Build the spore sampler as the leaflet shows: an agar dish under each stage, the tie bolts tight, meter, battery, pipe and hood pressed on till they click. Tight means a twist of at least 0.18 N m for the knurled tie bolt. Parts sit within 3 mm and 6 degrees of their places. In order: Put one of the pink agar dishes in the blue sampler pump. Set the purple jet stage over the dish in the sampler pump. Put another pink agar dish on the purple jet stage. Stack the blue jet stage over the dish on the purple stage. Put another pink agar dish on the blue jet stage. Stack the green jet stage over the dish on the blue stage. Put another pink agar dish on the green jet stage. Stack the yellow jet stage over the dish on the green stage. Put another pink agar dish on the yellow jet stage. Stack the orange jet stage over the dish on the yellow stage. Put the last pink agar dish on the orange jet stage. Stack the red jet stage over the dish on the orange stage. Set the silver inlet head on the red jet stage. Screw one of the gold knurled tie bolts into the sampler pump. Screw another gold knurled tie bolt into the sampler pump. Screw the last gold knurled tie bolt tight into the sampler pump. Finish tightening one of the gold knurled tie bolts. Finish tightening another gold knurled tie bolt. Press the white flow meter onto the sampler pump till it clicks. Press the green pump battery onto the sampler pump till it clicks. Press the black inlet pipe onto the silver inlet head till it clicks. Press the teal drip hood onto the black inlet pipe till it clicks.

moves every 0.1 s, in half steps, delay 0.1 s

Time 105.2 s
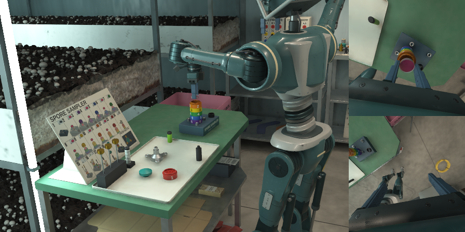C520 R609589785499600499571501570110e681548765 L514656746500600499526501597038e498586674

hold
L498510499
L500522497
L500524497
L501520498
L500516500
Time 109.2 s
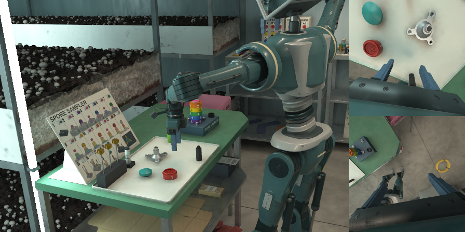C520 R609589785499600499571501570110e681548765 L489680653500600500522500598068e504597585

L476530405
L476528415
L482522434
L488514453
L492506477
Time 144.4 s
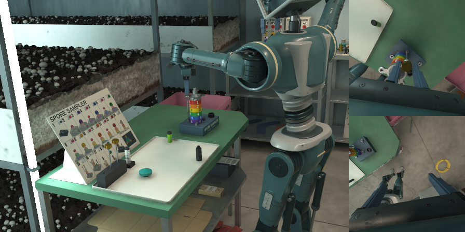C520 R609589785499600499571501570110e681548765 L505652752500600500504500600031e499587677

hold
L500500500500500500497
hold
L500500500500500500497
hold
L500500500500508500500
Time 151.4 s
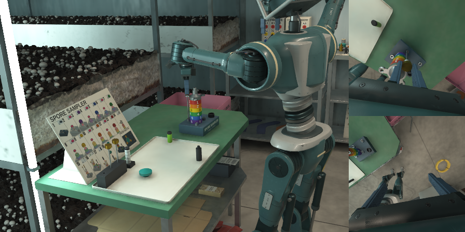C520 R609589785499600499571501570110e681548765 L505652752500600500506500600025e500586677

L500500500500610500500
L500500500500614500500
L500500500500614500500
L500500500499614502500
L500500500499614502500
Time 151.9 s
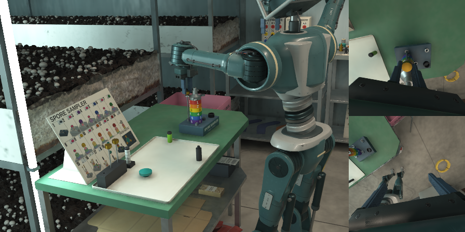C520 R609589785499600499571501570110e681548765 L505652752500600500583500555025e499588677

L500500500500614500500
L500500500500614500500
L500500500499614502500
L500500500499614502500
L500500500500616500500
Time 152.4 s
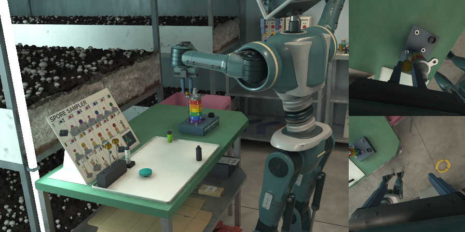C520 R609589785499600499571501570110e681548765 L505652752500600500590500457025e499590677

L500500500500614500500
L500500500500614500500
L500500500499616502500
L500500500499616502500e502494501
L500500500500614500500
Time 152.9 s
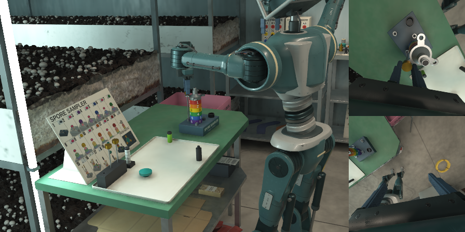C520 R609589785499600499571501570110e681548765 L505652752500600500508500400025e499591676

L500500500498614499500
L500500500497616500500
L500500500499614502500
L500500500500614500500
L500500500500608500506
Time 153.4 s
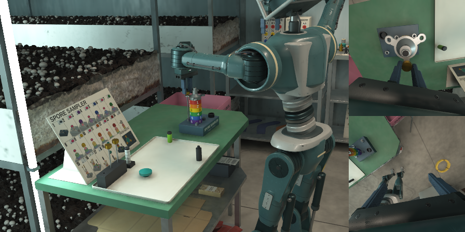C520 R609589785499600499571501570110e681548765 L505652752500600500418500442025e499592677

L500500500500568500500
L500500500500526500500
hold
L500500500500492500500
L500500500500454500500
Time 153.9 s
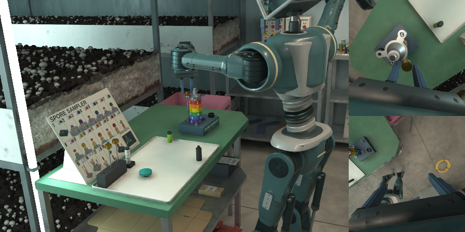C520 R609589785499600499571501570110e681548765 L505652752500600500400500490031e499592676

L500500500500412500500
L500500500500390500500
L500500500500388500500
L500500500500388500500
L500500500500388500500e502488501
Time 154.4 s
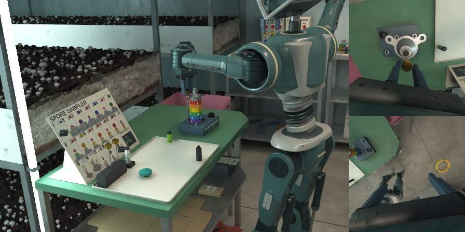C520 R609589785499600499571501570110e681548765 L505652752500600500433500426031e499592677

L500500500500386500500
L500498500502386501500
L500500500503386500500
L500500500501386498500
L500500500501386498500
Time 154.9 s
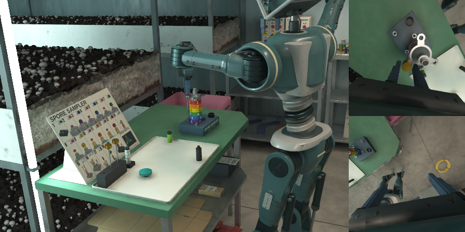C520 R609589785499600499571501570110e681548765 L505652752499600500529500404031e499590677

L500500500500388500500
L500500500500388500500
L500500500500386500500
L500500500500386500500
L500500500500388500500
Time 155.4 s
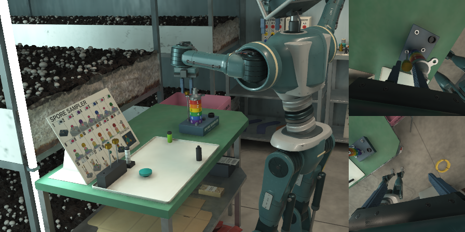C520 R609589785499600499571501570110e681548765 L505652752500600500597500476031e499590677

L500500500500386500500
L500500500500386500500
L500500500500386500500e503486502
L500500500502386501500
L500500500502388501500
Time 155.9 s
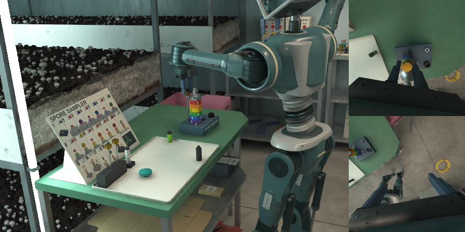C520 R609589785499600499571501570110e681548765 L505652752500600499571500571031e499588677

L500500500501394498500
L500500500501432498500
L500500500500474500500
L500500500
hold
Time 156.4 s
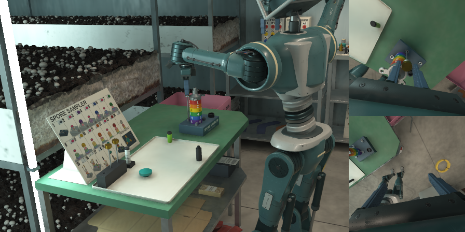C520 R609589785499600499571501570110e681548765 L505652752500600500507500600031e499586677

L500500500500500500497
hold
L500500500500500500497
hold
L500500500500500500497
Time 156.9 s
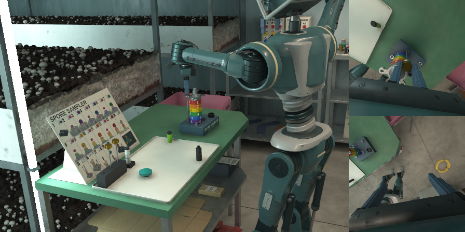C520 R609589785499600499571501570110e681548765 L505652752500600500507500600026e500586677

hold
L500500500500508500500
L500500500500546500500
L500500500500588500500
L500500500500610500500
L500500500500614500500
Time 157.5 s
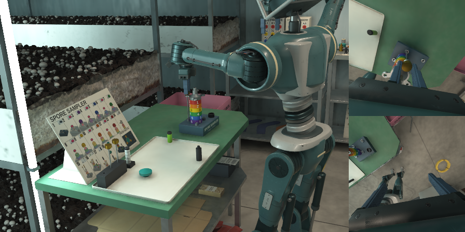C520 R609589785499600499571501570110e681548765 L505652752500600500538500593025e499587677

L500500500499614502500
L500500500499612502500
L500500500499612502500
L500500500500614500500
L500500500500614500500
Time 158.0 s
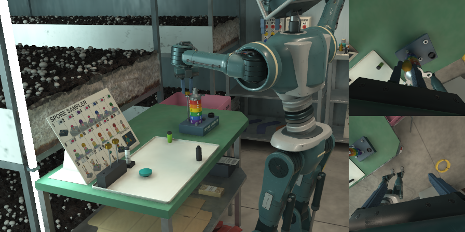C520 R609589785499600499571501570110e681548765 L505652752500600500599500516025e499589677

L500500500499614502500
L500500500499614502500
L500500500500614500500
L500500500500614500500
L500500500500614500500
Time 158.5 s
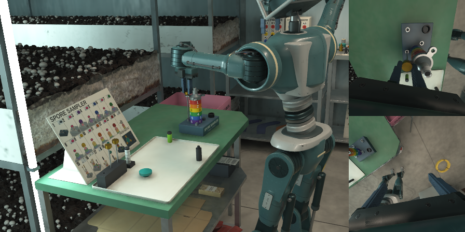C520 R609589785499600499571501570110e681548765 L505652752500600500564500423025e499591676

L500500500499612502500e502494501
L500500500499612502500
L500500500499614502500
L500500500498614499500
L500500500498614499500
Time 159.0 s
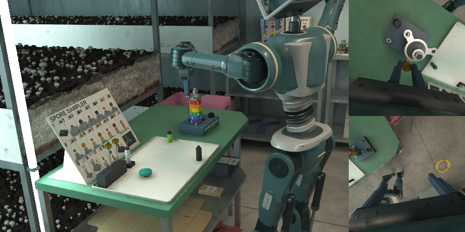C520 R609589785499600499571501570110e681548765 L505652752499600500467500406025e499591676

L500500500499614502500
L500500500499612502500
L500500500499606502506
L500500500500568500500
L500500500500526500500
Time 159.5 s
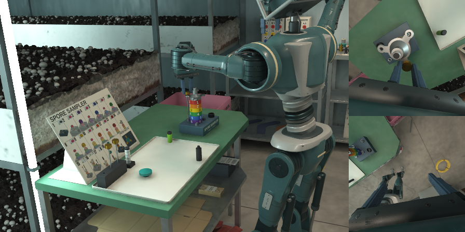C520 R609589785499600499571501570110e681548765 L505652752500600500402500478025e499592676

hold
L500500500500492500500
L500500500500454500500
L500500500500414500500
L500500500500392500500
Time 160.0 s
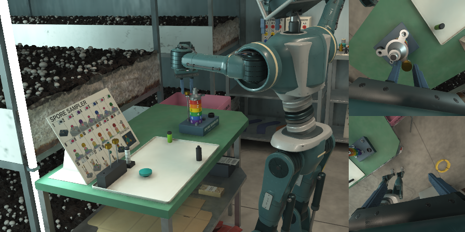C520 R609589785499600499571501570110e681548765 L505652752500600500403500477031e499592676

L500498500500388500500
L500498500500388500500
L500500500500388500500e502488501
L500500500501388498500
L500500500503388500500
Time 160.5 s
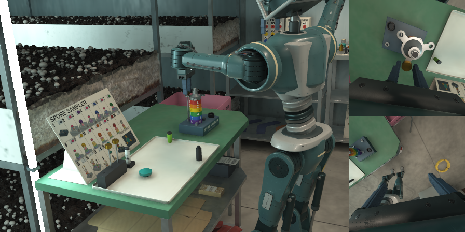C520 R609589785499600499571501570110e681548765 L505652752500600499467499406031e499591677

L500502500500386500500
L500500500500388500500
L500500500500388500500
L500500500500388500500
L500500500501388498500
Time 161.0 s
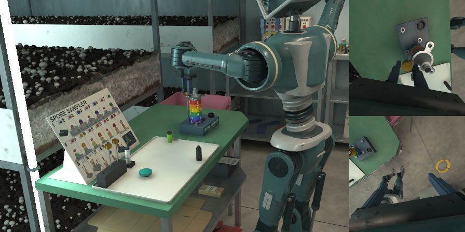C520 R609589785499600499571501570110e681548765 L505652752500600500563500423031e499590677

L500500500502388501500
L498500499500388500500
L500500500500388500500
L500500500500388500500
L502500501500388500500e503486500
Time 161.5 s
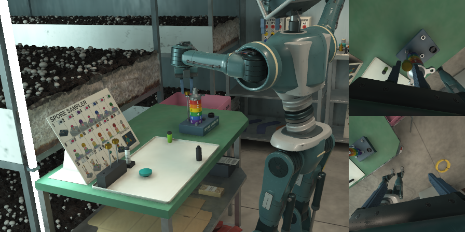C520 R609589785499600499571501570110e681548765 L505652752500600500600500503031e499590677

L500498500500388500500
L499498502502388501500
L500500500502388501500
L500500500500396500500
L500500500501432498500
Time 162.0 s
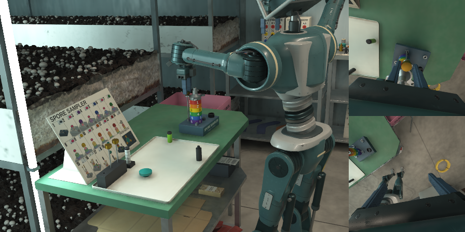C520 R609589785499600499571501570110e681548765 L505652752499600500540500592031e499587677

hold
L500500500500496500500
L500500500
L500500500500500500497
hold
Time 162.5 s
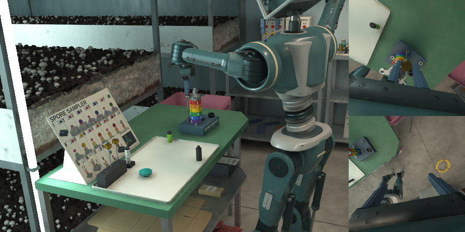C520 R609589785499600499571501570110e681548765 L505652752500600500511500599031e499587677

L500500500500500500497
hold
L500500500500502500497
hold
L500500500500508500500
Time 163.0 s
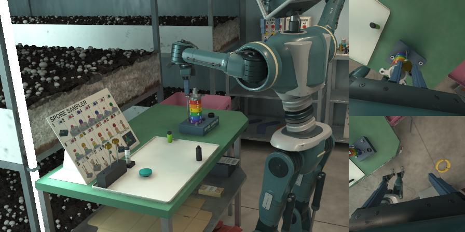C520 R609589785499600499571501570110e681548765 L505652752500600500511500599026e499587677

L500500500500544500500
L500500500500584500500
L500500500500606500500
L500500500499612502500
L500500500499612502500
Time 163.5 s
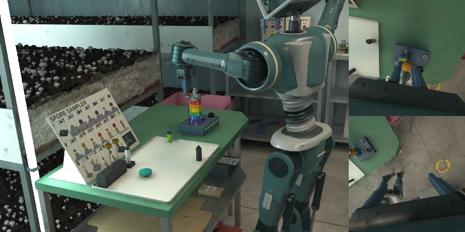C520 R609589785499600499571501570110e681548765 L505652752500600500558500581025e499588677

L500500500500612500500
L500500500500610500500
L500500500500610500500
L500500500499612502500
L500500500499610502500
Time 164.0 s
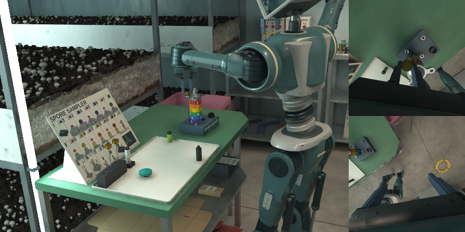C520 R609589785499600499571501570110e681548765 L505652752500600500600500494025e499590676

L500500500500610500500
L500500500500610500500
L500500500500612500500
L500500500499612502500
L500500500499612502500
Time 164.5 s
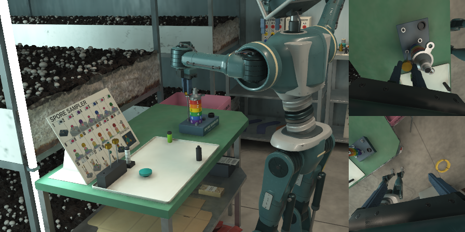C520 R609589785499600499571501570110e681548765 L505652752500600500548500412025e499591676

L500500500500612500500e500498503
L500500500498612499500
L500500500499610502500
L500500500499610502500
L500500500500612500500
